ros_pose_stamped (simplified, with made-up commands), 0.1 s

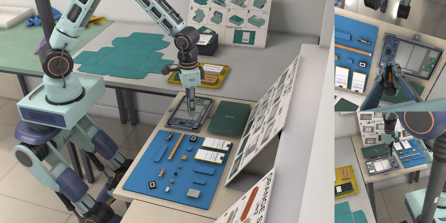R 486 119 847, 1 0 -100, -52 86 -1, 11. Base. Camera 889 -958 1642, -35 75 -57, 93 37 -8
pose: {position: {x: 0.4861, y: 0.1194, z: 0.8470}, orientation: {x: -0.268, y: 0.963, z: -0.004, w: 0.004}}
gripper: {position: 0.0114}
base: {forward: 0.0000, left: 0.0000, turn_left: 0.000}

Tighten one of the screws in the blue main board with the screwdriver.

pose: {position: {x: 0.4876, y: 0.1187, z: 0.8487}, orientation: {x: -0.471, y: 0.882, z: -0.004, w: 0.003}}
gripper: {position: 0.0062}
base: {forward: -0.0001, left: 0.0000, turn_left: 0.000}
